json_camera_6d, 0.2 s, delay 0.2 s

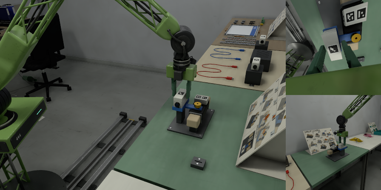R 159 4 1026, 6 87 49, 89 17 -42, 49. Base. Camera 648, -6 -87 -49
{"arm": {"position": [0.159, 0.004, 1.026], "rotation": [0.450, -0.463, 0.764, 0.891, 0.171, -0.421], "gripper": 0.049}, "base": [0.000, 0.000, 0.000]}

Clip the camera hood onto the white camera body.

{"arm": {"position": [0.151, -0.032, 1.006], "rotation": [0.449, -0.474, 0.757, 0.889, 0.148, -0.434], "gripper": 0.049}, "base": [0.000, 0.000, 0.000]}
